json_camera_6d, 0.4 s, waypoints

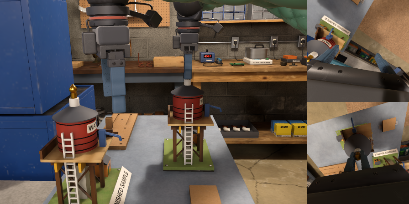R 102 -82 838, 2 97 25, -5 26 -97, 17. L -71 -9 500, 2 97 26, 28 24 -93, 110. Base. Camera 416, -2 -97 -26
{"right": {"position": [0.102, -0.082, 0.838], "rotation": [0.998, -0.001, -0.055, -0.053, 0.255, -0.965], "gripper": 0.017}, "left": {"position": [-0.071, -0.009, 0.500], "rotation": [0.960, -0.093, 0.263, 0.278, 0.240, -0.930], "gripper": 0.110}, "base": [0.000, 0.000, 0.000]}

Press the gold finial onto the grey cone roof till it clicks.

{"right": {"position": [0.102, -0.085, 0.838], "rotation": [0.998, -0.006, -0.069, -0.065, 0.257, -0.964], "gripper": 0.000}, "left": {"position": [-0.071, -0.010, 0.500], "rotation": [0.960, -0.092, 0.263, 0.278, 0.242, -0.930], "gripper": 0.110}, "base": [0.000, 0.000, 0.000]}
